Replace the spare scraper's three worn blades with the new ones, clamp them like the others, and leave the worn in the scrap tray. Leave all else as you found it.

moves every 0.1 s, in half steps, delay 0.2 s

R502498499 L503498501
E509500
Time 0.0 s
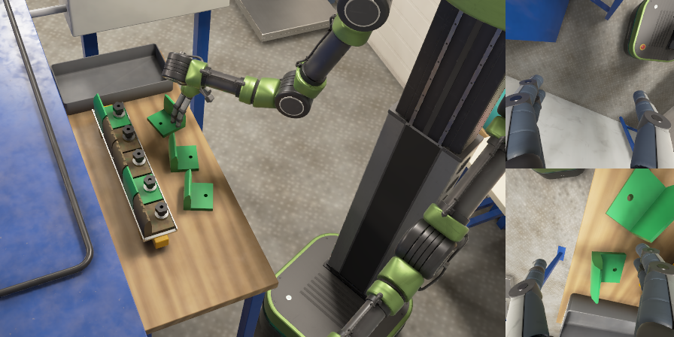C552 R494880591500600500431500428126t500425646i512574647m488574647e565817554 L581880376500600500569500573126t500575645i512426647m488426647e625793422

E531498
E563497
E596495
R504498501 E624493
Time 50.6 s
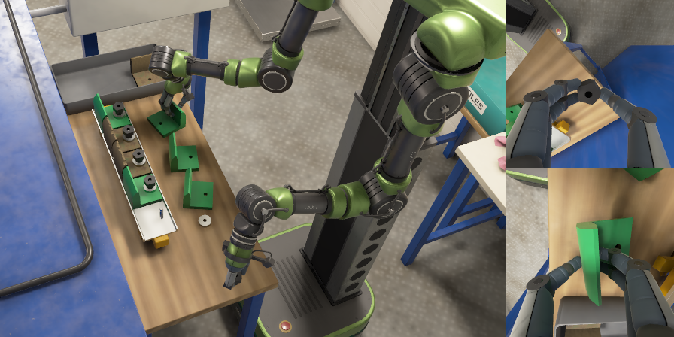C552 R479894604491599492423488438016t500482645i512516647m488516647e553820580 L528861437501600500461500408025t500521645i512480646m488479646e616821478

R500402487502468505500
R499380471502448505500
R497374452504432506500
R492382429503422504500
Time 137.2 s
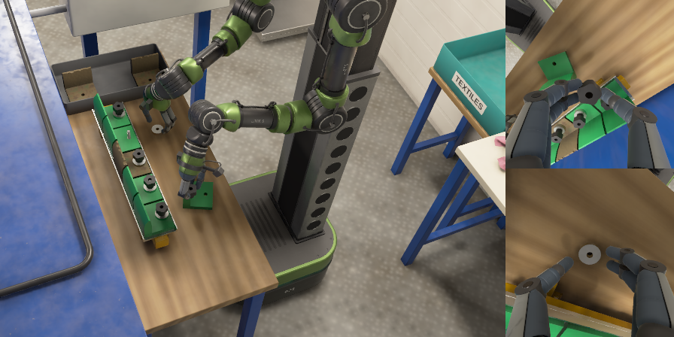C552 R467898590501600500585499447048t500467646i512532647m488532647e536821644 L497862501500600500460500408025t500522645i512481646m488480646e584821545

hold
hold
hold
hold
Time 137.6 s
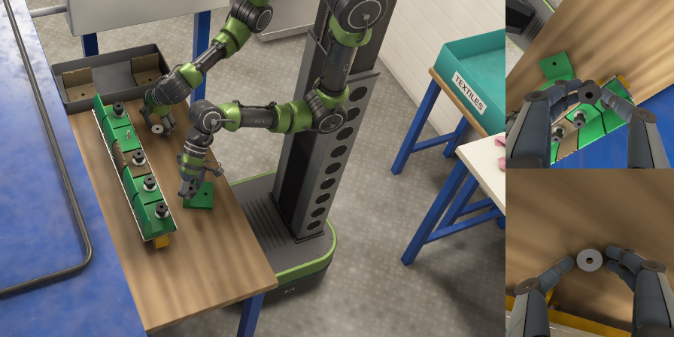C552 R467902589501600500584499446047t500467645i512532646m488532647e535821642 L497861501500600500460500408025t500522645i512481646m488480646e584821545

Rt500504500i500496500m500496500
Rt500505500i500495500m500495500
Ri500495500
R504504502t500505500i500495500m500495500
Ri500495500m500495500
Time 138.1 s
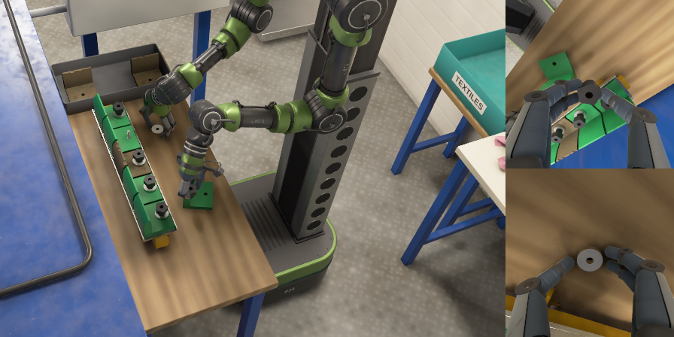C552 R466902589501600500584499446044t500468645i512529647m488530647e535821642 L497862501500600500460500408025t500522645i512481646m488480646e584821545

Rt500505500i500495500m500495500
Ri500495500m500495500
Rt500505500i500495500m500495500
Rt500505500i500495500m500495500
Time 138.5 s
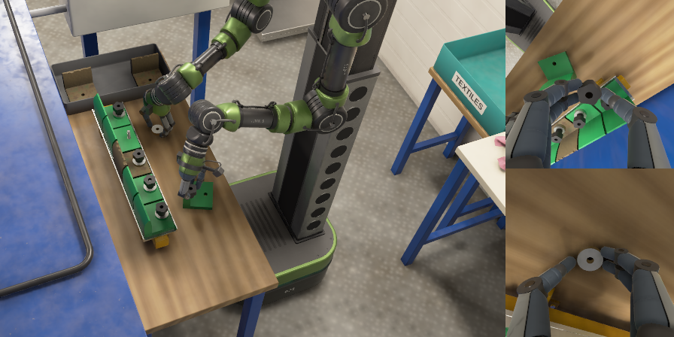C552 R466902589501600500584499447036t500471645i512523647m488525647e535821642 L497862501500600500460500408025t500522645i512481646m488480646e584821545

Ri500499500m500495500
Rt500501500i500499500m500499500
Rt500507498i500495498m500496498
Rt500512496i500491497m500492497
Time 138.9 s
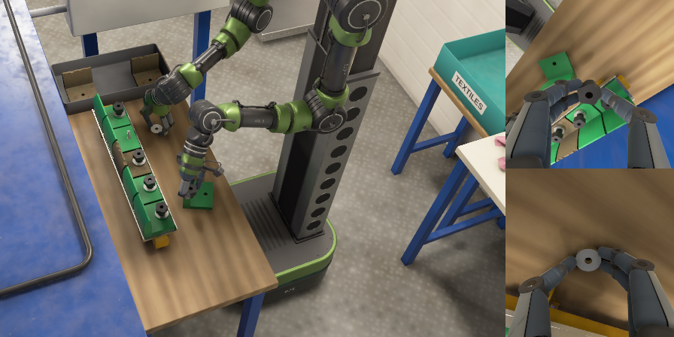C552 R466902589501600500584499447031t500472646i512520647m488521647e535821642 L497862501500600500460500408025t500522645i512481646m488480646e584821545

Rt500517495i500488496m500489496
R504500502
R504488502t500515496
R503468499
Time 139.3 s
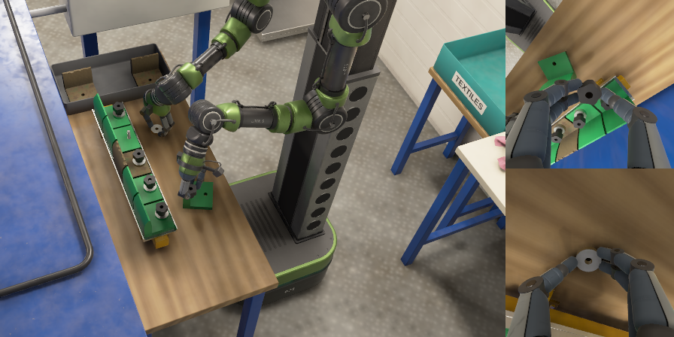C552 R466902589501600500585499447028t500474645i512518646m488520646e535821642 L497862501500600500460500408025t500522645i512481646m488480646e584821545

R492440488t500512497i500491497m500491497
R482418477500502500500t500509498i500493498m500492498
R468406459t500510498i500492498
R457402444500504500500t500512496i500491497m500491497
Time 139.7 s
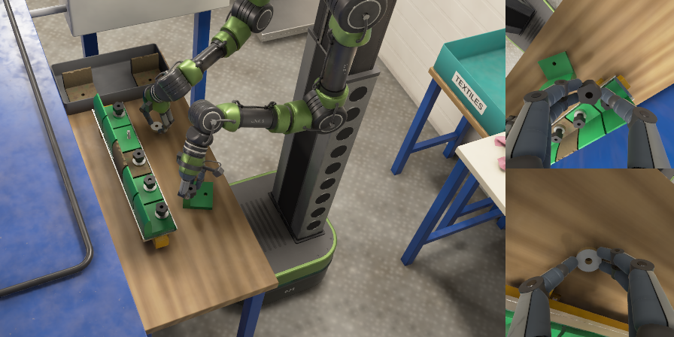C552 R466896588501600500585499447028t500474645i512518646m488520646e535821643 L497862501500600500460500408025t500522645i512481646m488480646e584821545

R448404431t500514496i500489497m500489497
R442408424500504500500i500489496m500489496
R439418420
R438430422500502500500m500488496
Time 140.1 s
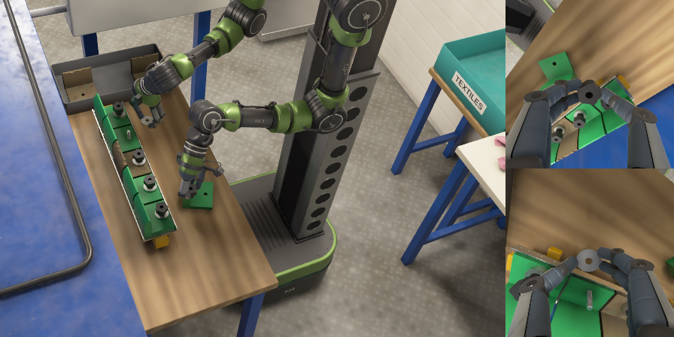C552 R459881579501600499584499445028t500474645i512519647m488520646e530820636 L497862501500600500460500408025t500522645i512481646m488480646e584821545

R450460436500502500500
R464488453
R480504476
hold
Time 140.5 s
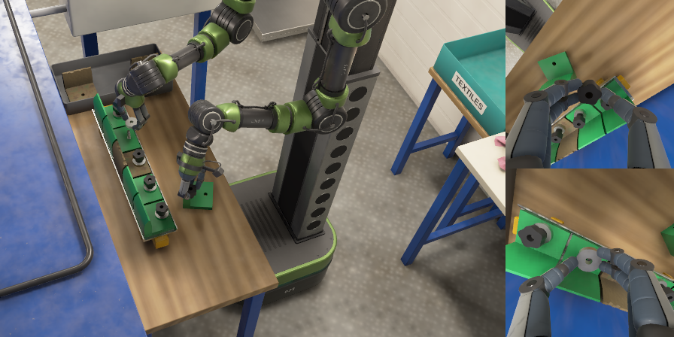C552 R449871567502600500583499444028t500474645i512519646m488520646e520816624 L497862501500600500460500408025t500522645i512481646m488480646e584821545

hold
hold
R504508502
R505518502
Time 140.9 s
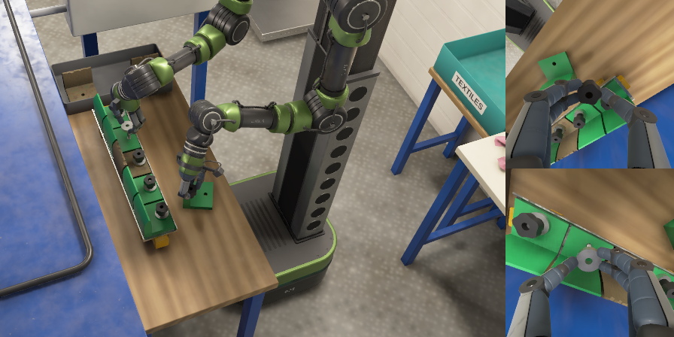C552 R447872564501600500583499444028t500474645i512519646m488520646e517815620 L497862501500600500460500408025t500522645i512481646m488480646e584821545

R505524502
R504524502
R502522501
R502520501
